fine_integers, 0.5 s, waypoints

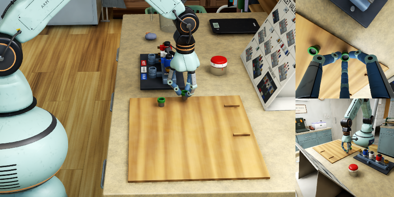R 130 -540 907, 1 -1 -100, 4 -100 1, 20, tips 0 -18 146, 17 10 146, -15 8 147. Base. Camera -1283 -414 1697, 87 0 -50, -1 -100 -2
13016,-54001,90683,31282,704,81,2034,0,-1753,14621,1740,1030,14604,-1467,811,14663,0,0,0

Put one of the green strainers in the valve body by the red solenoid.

16673,-49767,95999,30810,5579,46,534,0,-784,14142,436,287,13927,-37,77,13897,-7,-7,-2
